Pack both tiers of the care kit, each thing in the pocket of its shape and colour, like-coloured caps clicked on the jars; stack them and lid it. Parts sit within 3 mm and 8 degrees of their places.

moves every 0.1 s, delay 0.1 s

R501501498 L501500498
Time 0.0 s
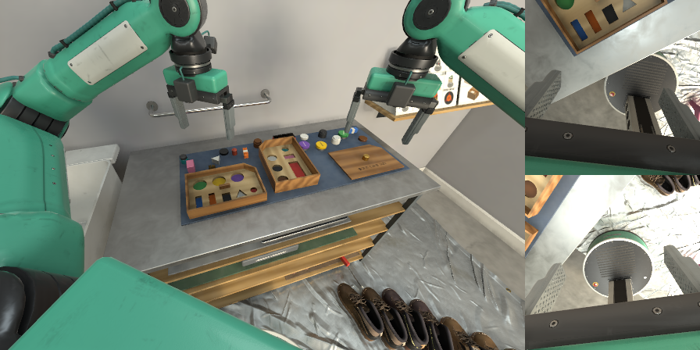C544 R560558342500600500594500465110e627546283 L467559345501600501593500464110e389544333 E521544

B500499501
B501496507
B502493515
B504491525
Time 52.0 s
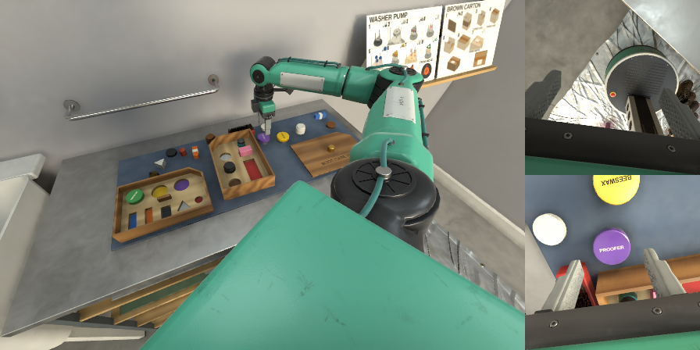C550 R496620411500600500530500405068e577561367 L369555233500600501565500576110e356543150 E450550

R498504500500505500500
R498504500500505500500
R498505500500506500500
R498505500501506500500
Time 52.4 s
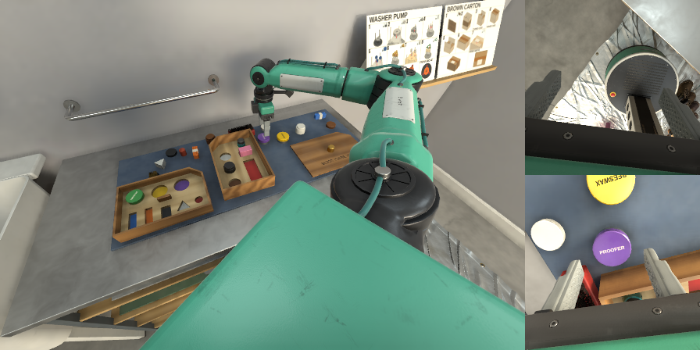C550 R496622411500600500522500402068e576561368 L369555233500600501565500576110e356543150 E450550

R497505500501505500500
R498506500500505499500e505496498
R498510500500505499500e504496498
R498513501500504500500
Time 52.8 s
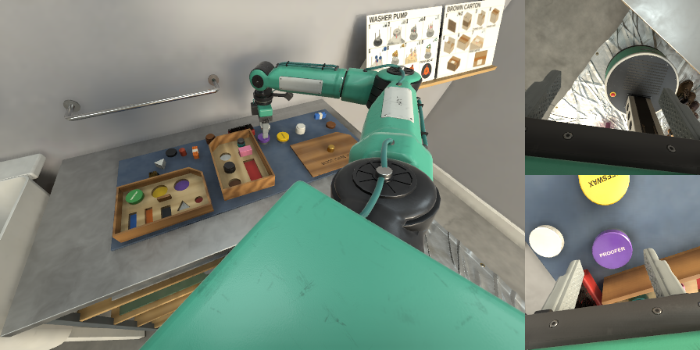C550 R496624411500600500514500401068e576561368 L369555233500600501565500576110e356543150 E450550

R499517500
R499519500
R498517500
R499514500
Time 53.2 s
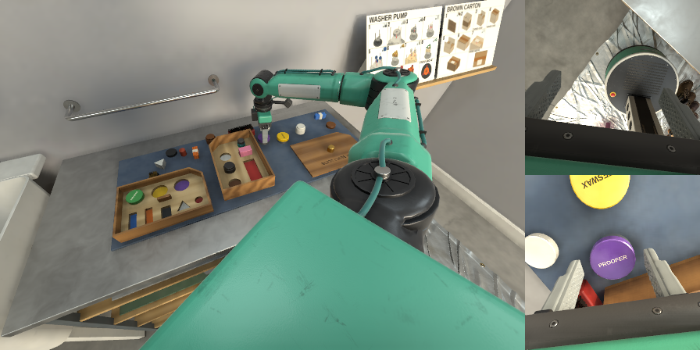C550 R496632411500600500513500401068e575562368 L369555233500600501565500576110e356544150 E450550

R499508500
R499503500
hold
hold
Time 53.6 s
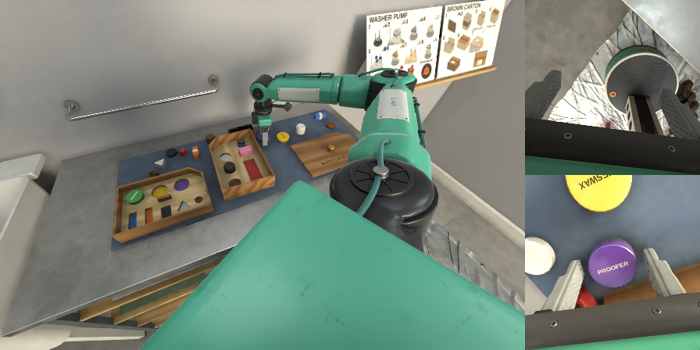C550 R496633411500600500513500401068e575563368 L369555233500600501565500576110e356544150 E450550

hold
R498501500500500500471
hold
hold
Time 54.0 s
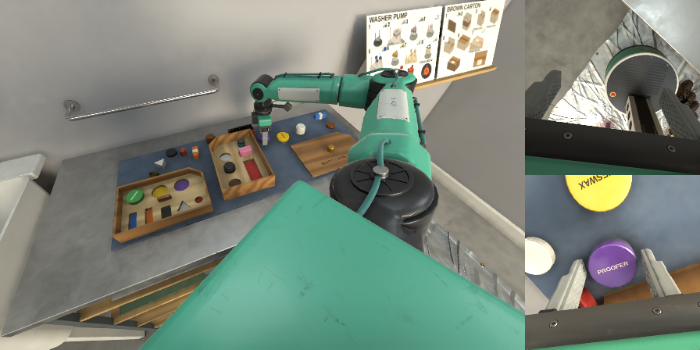C550 R496633411500600500513500401050e575563368 L369555233500600501565500576110e356544150 E450550

hold
R499499500
R499493500
R498484499
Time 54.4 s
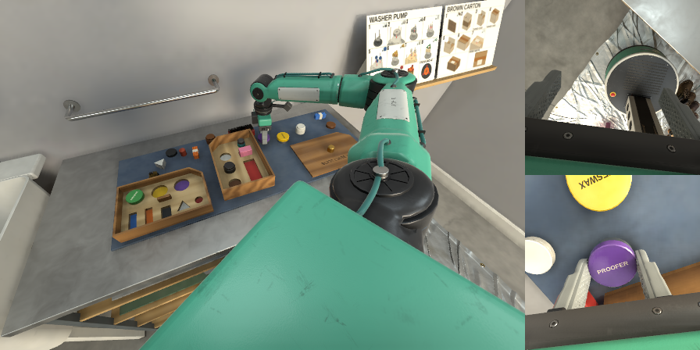C550 R496632411500600500513500401050e575562368 L369555233500600501565500576110e356544149 E450550

R496470498
R493459495500498499500
R485458488500492499500
R475466480499487500500
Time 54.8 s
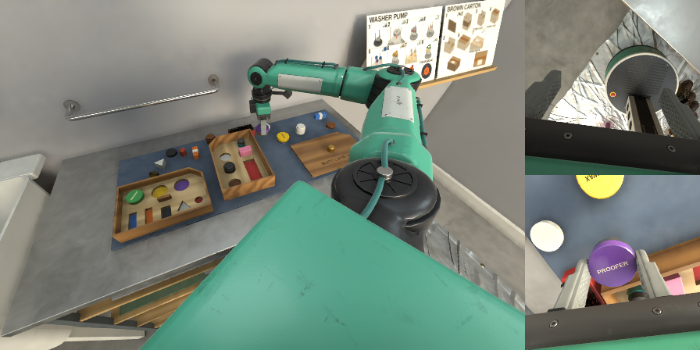C550 R493616408500600501518501402050e575560368 L369555233500600501565500576110e356544150 E450550

R469479474499485500500
R466490471500483500500e490497505
R465497470500482500500e486498506
R465500470499482500500e485500506
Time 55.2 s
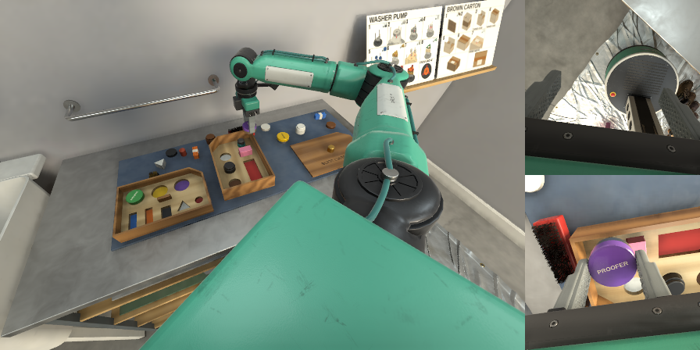C550 R479609396500600501542501409050e567560372 L369555234500600501565500576110e356544150 E450550

R466502471499482500500
R465501471500482500500
R465501470500483500500
R465502470500483500500
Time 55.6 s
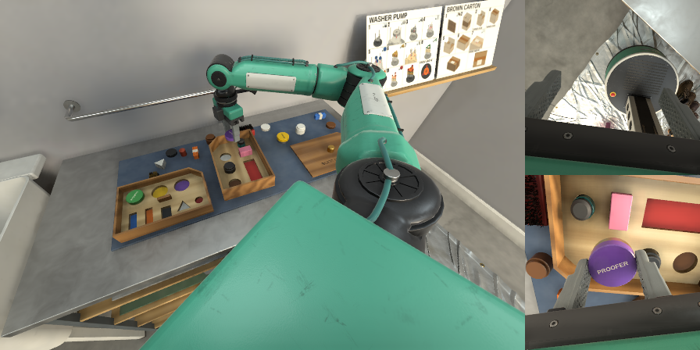C550 R465610383500600500565500424050e555562376 L369555233500600501565500576110e356544150 E450550

R466502470500482500500
R466501470499482500500e476500504
R465501470499482500500e475498504
R465501471500482500500e472499503
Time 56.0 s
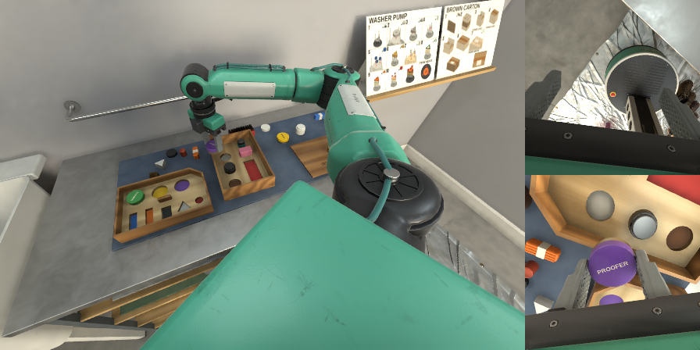C550 R450610369500600500583500445050e540563378 L369555234500600501565500576110e356544150 E450550

R465501471500482500500e473501502
R465502470500483500500
R466507470500483500500
R467513471500483500500
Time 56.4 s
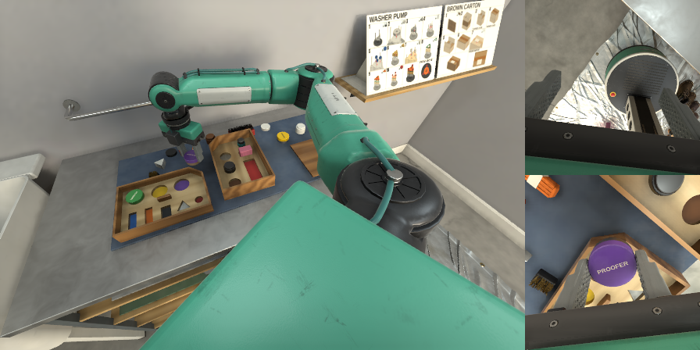C550 R436610356500600500595500469050e523564378 L369555234500600501565500576110e356543150 E450550

R471525476499485501500
R478535482499489501500
R488532490500494500500
R495522496e504504500
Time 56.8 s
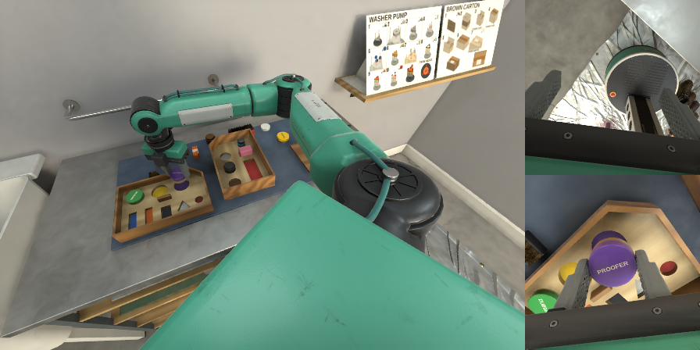C550 R427622348500600500599500485050e513571376 L369555234500600501565500576110e357543150 E450550

R498512499
hold
hold
R499501500500499500500
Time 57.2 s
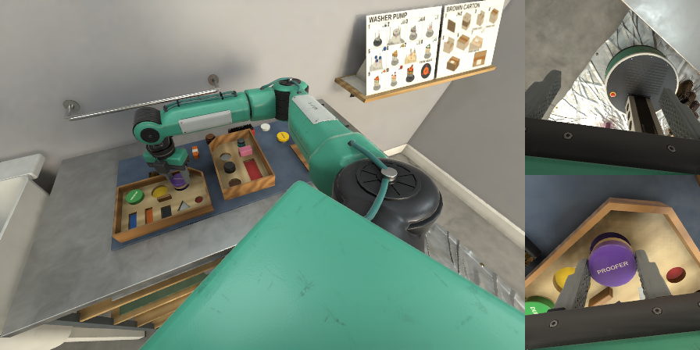C550 R427625348500600500599500486050e513571376 L369555234500600501565500576110e356543150 E450550

hold
hold
hold
hold
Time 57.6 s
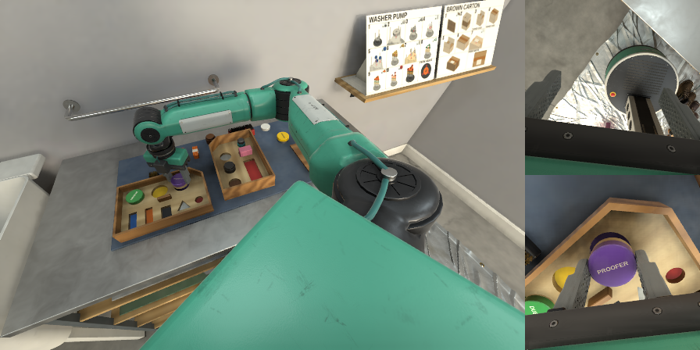C550 R427625348500600500599500487050e513571376 L369555234500600501565500576110e356543150 E450550

R498501501
R497501501
hold
hold
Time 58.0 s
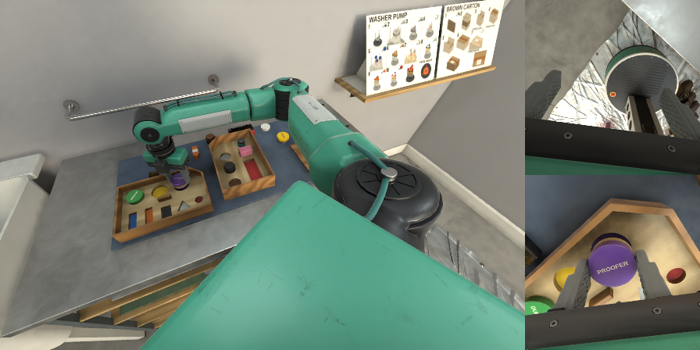C550 R426625348500600500599500486050e513571376 L369555234500600501565500576110e356543150 E450550

hold
R499503500
R498505501
R498506501
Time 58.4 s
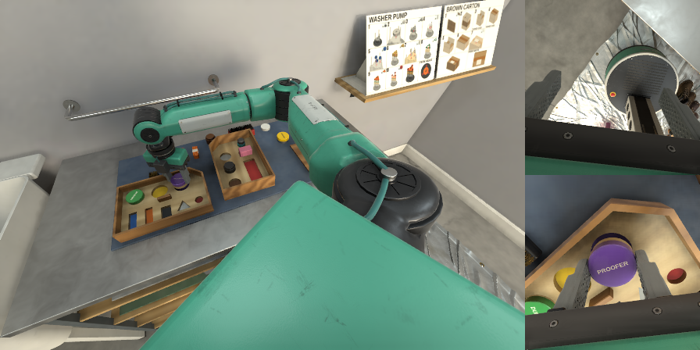C550 R426626348500600500599500486050e513572376 L369555234500600501565500576110e356543150 E450550

R498506500
R499507500
R499508500
R499509500
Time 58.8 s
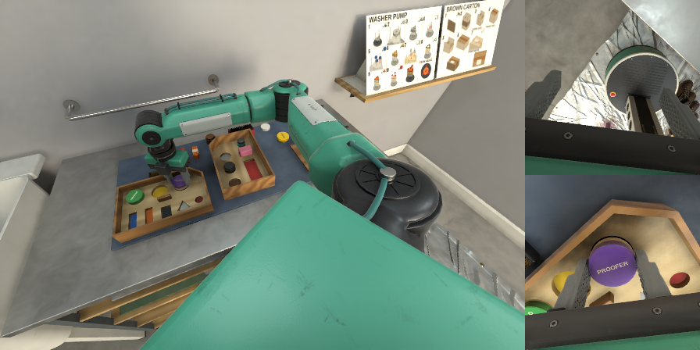C550 R426628348500600500599500486050e513573376 L369555234500600501565500576110e356543150 E450550

R499509500
hold
R498503500
R498502500
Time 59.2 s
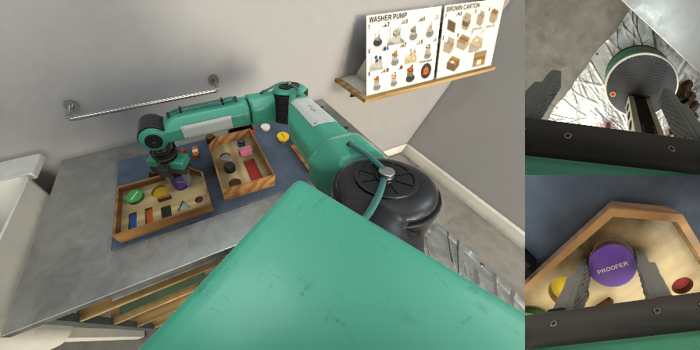C550 R426630348500600500599500486050e513574376 L369555234500600501565500576110e356543150 E450550

hold
R499502500500500500518
hold
hold
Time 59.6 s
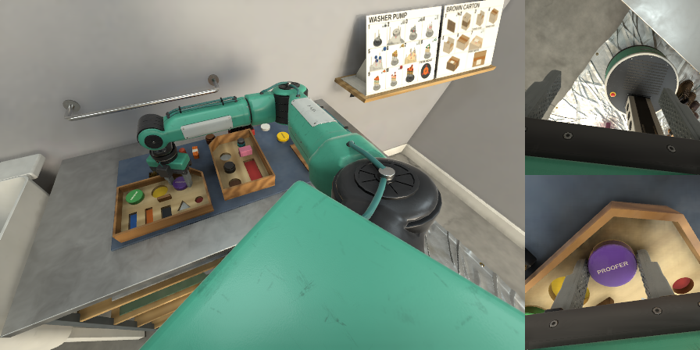C550 R426630348500600500599500486068e513574376 L369555234500600501565500576110e356543150 E450550

hold
R498500500
R498493500
R499483502
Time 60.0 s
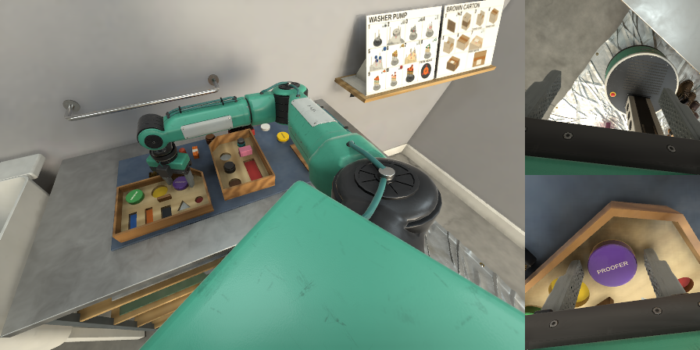C550 R426629348500600500599500486068e513573376 L369555234500600501565500576110e357543150 E450550

R502470509500497500500
R505464518500492500500
R508476532500488499500e524480506
R508491545500486499500
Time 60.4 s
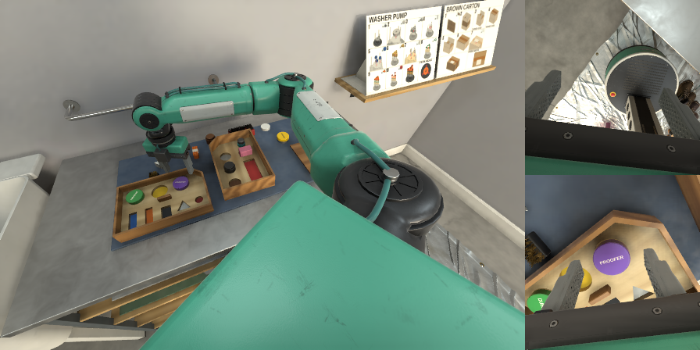C550 R429616356500600500600500497068e517566378 L369555234500600501565500576110e356543150 E450550

R504500552500486499500
R499502553500488500500
R496503553500490500500
R495505550501491500500
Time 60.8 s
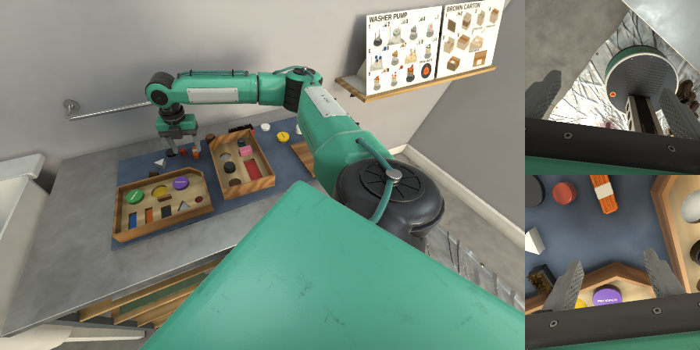C550 R430616379500600499599500516068e520565378 L369555234500600501565500576110e356543150 E450550

R495507537501494500500
R497509522501496500500
R498507510
hold
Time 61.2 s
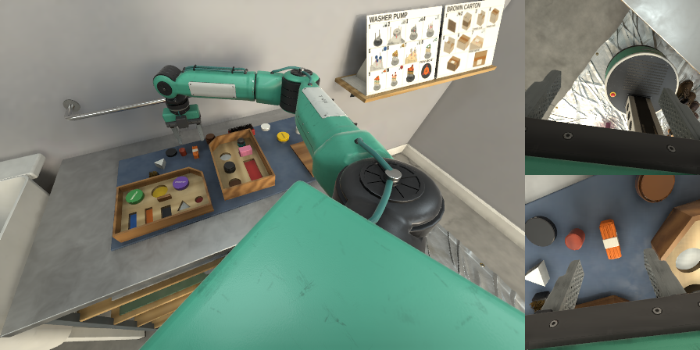C550 R429618390500600500597500523068e519566378 L369555234500600501565500576110e356543150 E450550

hold
hold
hold
R498506500500499500468
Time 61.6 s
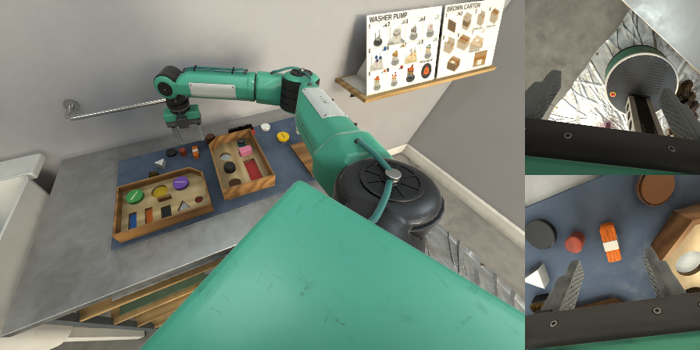C550 R429618390500600500597500523068e519566378 L369555233500600501565500576110e356543150 E450550

R497510500500498500500
R497513500500497499500
R497514500500497500500
R498515500500497500500e508499501
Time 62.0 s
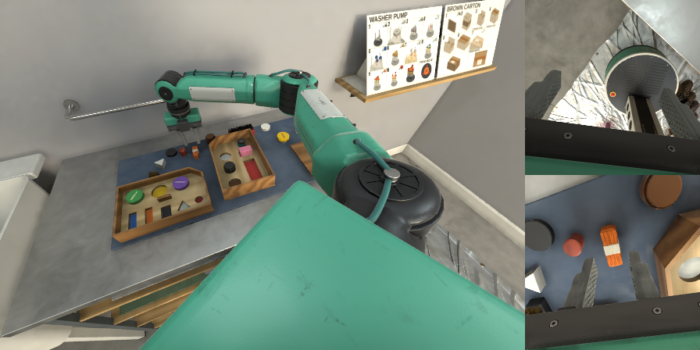C550 R428623390500600500596500527036e518568377 L369555233500600501565500576110e357543150 E450550

R499516500e508499501
R498518500e508505500
R498519500e508506500
R499516500
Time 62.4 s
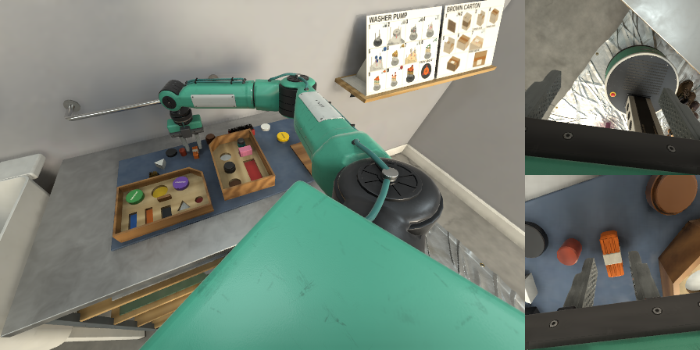C550 R428630390500600500596500528036e518570377 L369555233500600501565500576110e356543150 E450550

R499513500
R499508500
hold
hold
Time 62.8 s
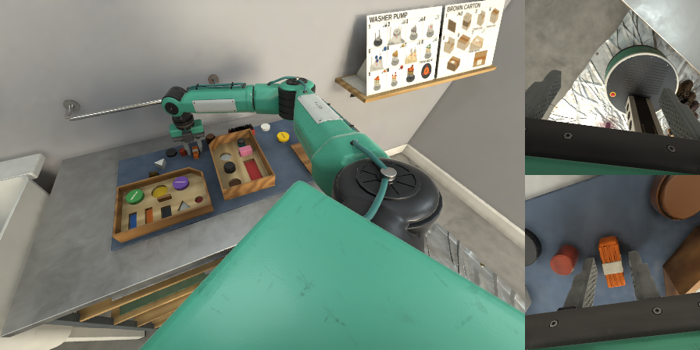C550 R428633390500600500596500528036e518571377 L369555233500600501565500576110e357543150 E450550

hold
hold
hold
hold
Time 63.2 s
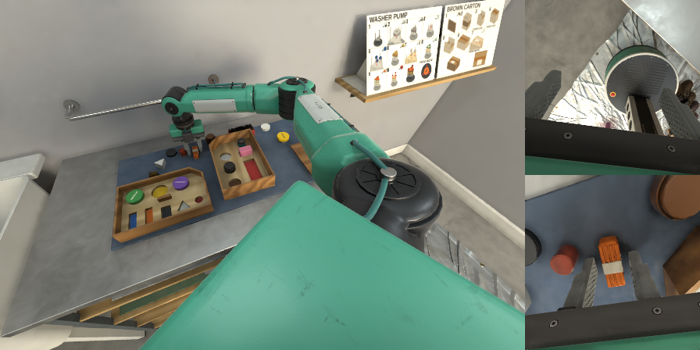C550 R428633390500600500596500528036e518571377 L369555233500600501565500576110e356543150 E450550

hold
R499501500500500500473
hold
hold
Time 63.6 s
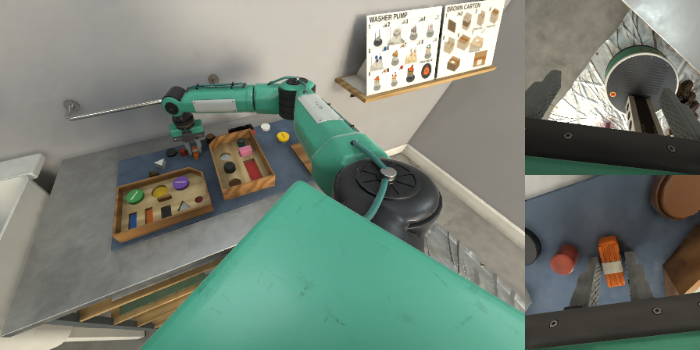C550 R428633390500600500596500528019e518571377 L369555233500600501565500576110e356543150 E450550

R499502500
R499497500
R498489500
R497477495
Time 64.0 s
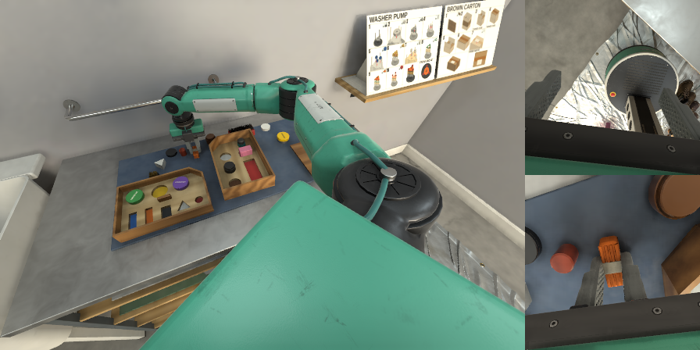C550 R428631390500600500596500528019e518570377 L369555233500600501565500576110e356543150 E450550

R495465486500499500500
R491464474
R487474461499498499500
R485487453499498499500e495492500
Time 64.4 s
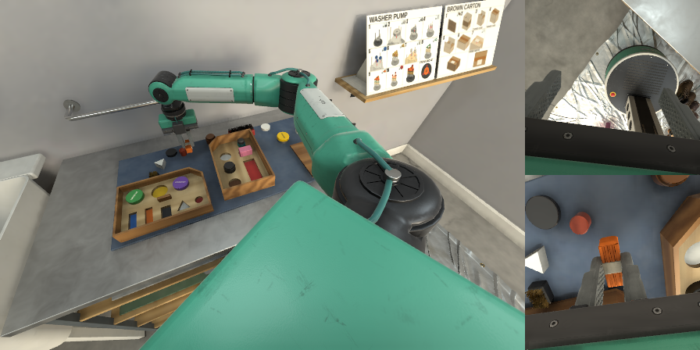C550 R425616379500600500595500530019e516566377 L369555233500600501565500576110e356543150 E450550

R485496450500498500500
R485500449500498500500
R484502448499498500500
R484502448499498500500
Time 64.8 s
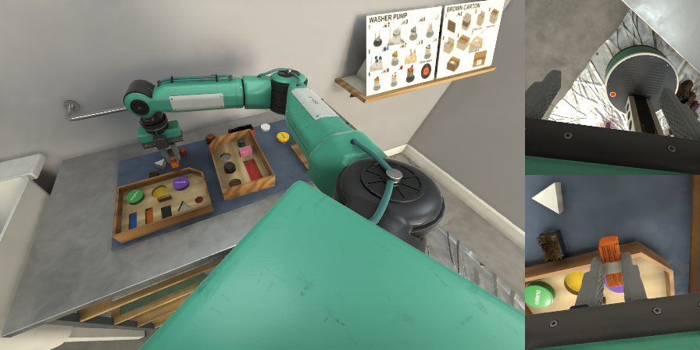C550 R419615357500600500595500533019e508566376 L369555234500600501565500576110e356543150 E450550

R484501448500498500500e483498496
R484502448500497500500
R484503448
R485509451499498500500
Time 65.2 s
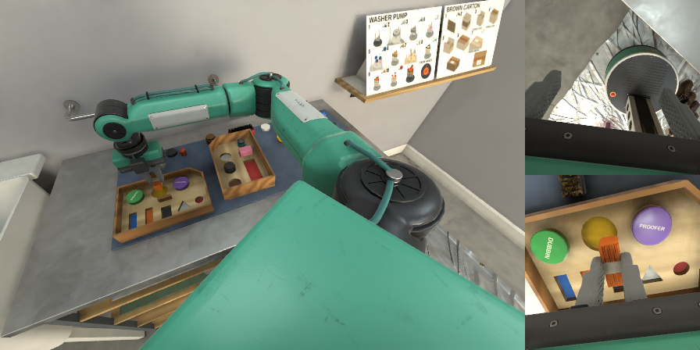C550 R413615334500600501593500536019e496567372 L369555234500600501565500576110e357543150 E450550

R486518455499498500500
R490523466
R494522482500499500500
R497517494e503502501
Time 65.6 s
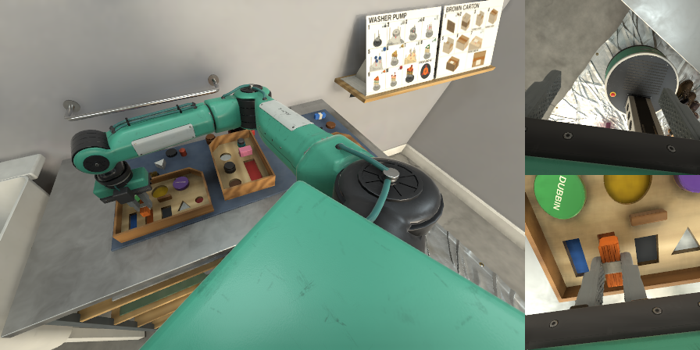C550 R410623319500600500593500538019e487573367 L370555234500600501565500576110e357543150 E450550

R498509499
hold
hold
hold
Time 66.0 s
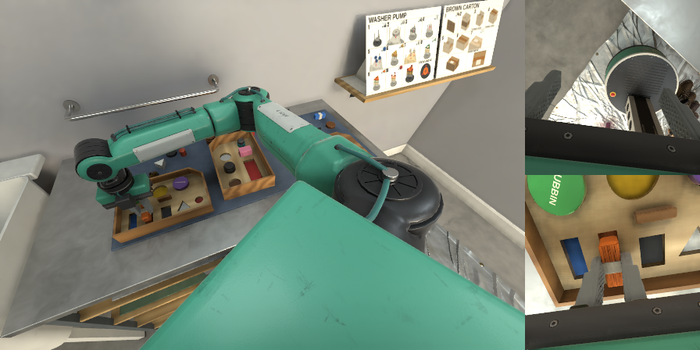C550 R409625319500600500593500538019e487573367 L370555234500600501565500576110e357543150 E450550

hold
hold
hold
R497501500
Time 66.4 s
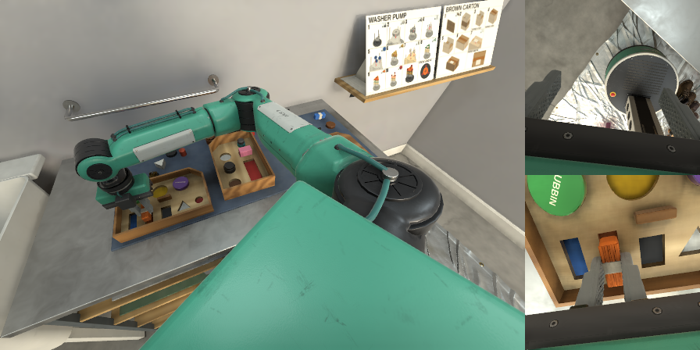C550 R409625319500600500593500538019e487573367 L370555234500600501565500576110e357543150 E450550

hold
R498502500
hold
hold
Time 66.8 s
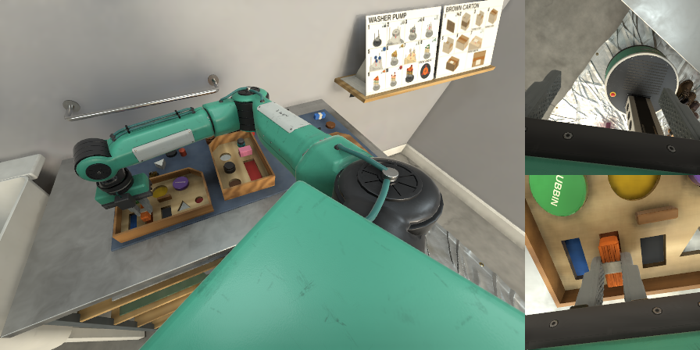C550 R409625319500600500593500538019e487573367 L370555234500600501565500576110e357543150 E450550

R499503499
R499504499
R499505500
R499506500
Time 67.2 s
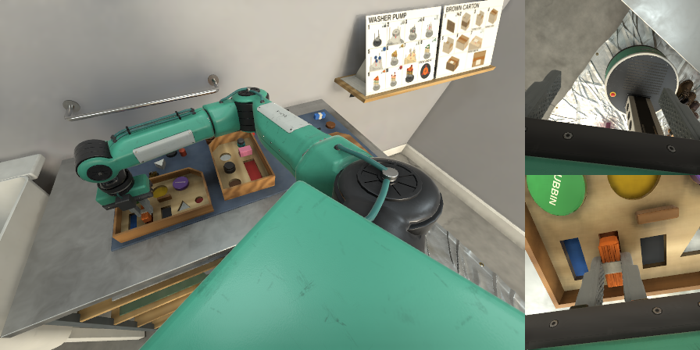C550 R409626319500600500593500538019e487573367 L370555234500600501565500576110e357543150 E450550

R499508500
R499509500
R498509500
R498509500
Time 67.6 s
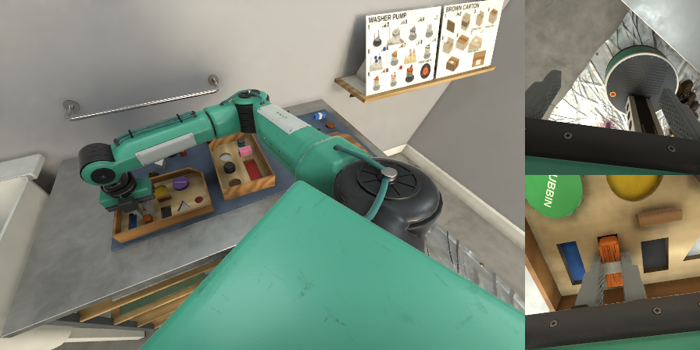C550 R409629319500600500593500538019e487575367 L370555234500600501565500576110e357543150 E450550

hold
R499503500
hold
hold
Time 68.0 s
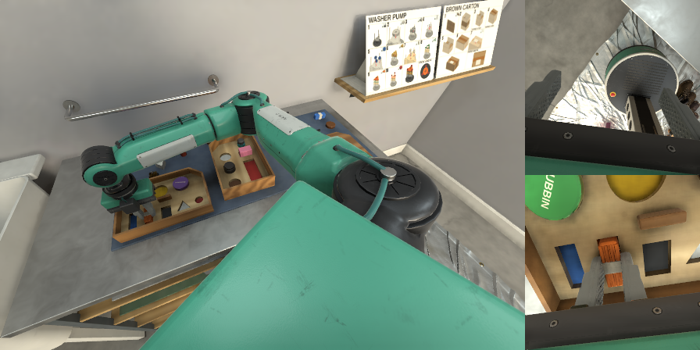C550 R409630319500600500593500538019e487576367 L370555234500600501565500576110e357543150 E450550

R499503500500499500525
hold
hold
R498501500
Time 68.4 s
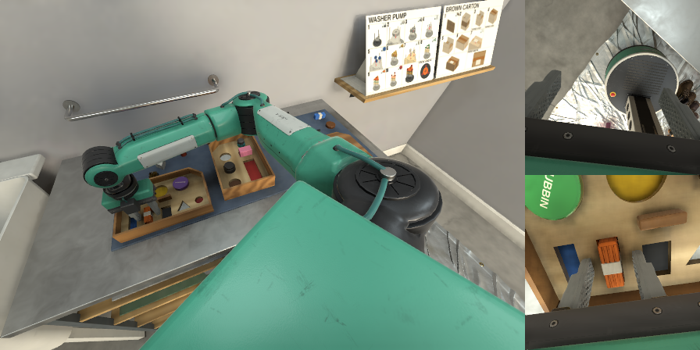C550 R409631319500600500592500539044e487576367 L370555234500600501565500576110e357543150 E450550

R498497500
R498492501
R496486509500501500500
R493481520500502499500
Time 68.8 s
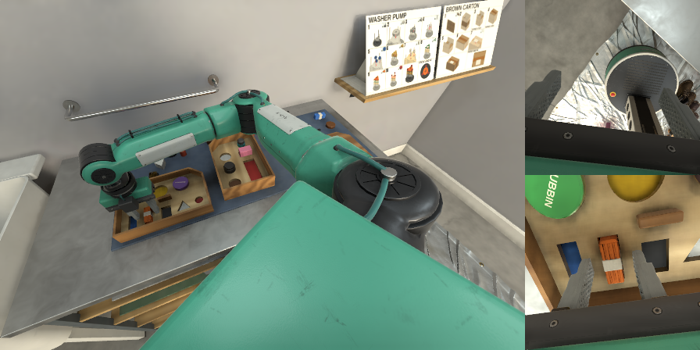C550 R409627320499600500592500538044e487574367 L370555234500600501565500576110e357543150 E450550

R490483531500503499500
R488489539500503500500
R487495543500503500500
R487496545500504500500e510491506
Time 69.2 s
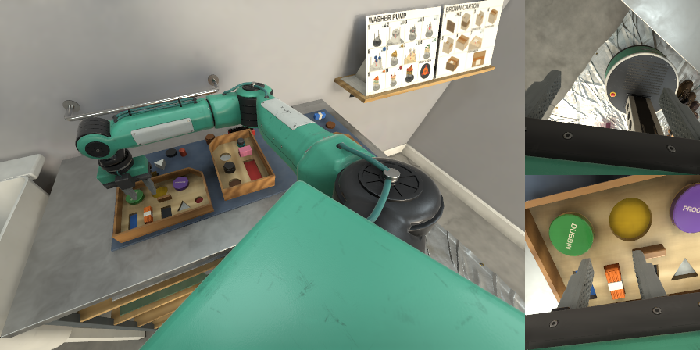C550 R404621336500600500594500534044e489570369 L370555234500600501565500576110e357543150 E450550

R487497543500504500500e510489506
R487497541501503500500
R489498534501503500500
R492499523
